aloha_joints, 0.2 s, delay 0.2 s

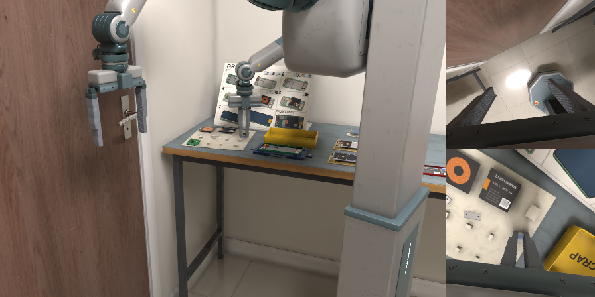R joints 69 49 -105 88 -105 58 -90, 580 -368 22, 0 0 -100, -72 -70 0, 13. L joints 114 -24 142 126 -84 -44 -95, 465 319 218, 0 0 -100, 0 -100 0, 128. Torso joints 909. Base. Camera -365 922 534, 60 -73 -34, -77 -63 0
[1.987, -0.411, 2.478, 2.205, -1.469, -0.767, -1.657, 1.00, 1.203, 0.857, -1.841, 1.528, -1.828, 1.020, -1.563, 0.10, 0.909, 0.000, 0.000, 0.000]

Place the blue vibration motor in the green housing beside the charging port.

[1.987, -0.411, 2.478, 2.206, -1.468, -0.767, -1.659, 1.00, 1.221, 1.017, -1.857, 1.858, -1.958, 1.076, -1.241, 0.08, 0.909, 0.000, 0.000, 0.000]
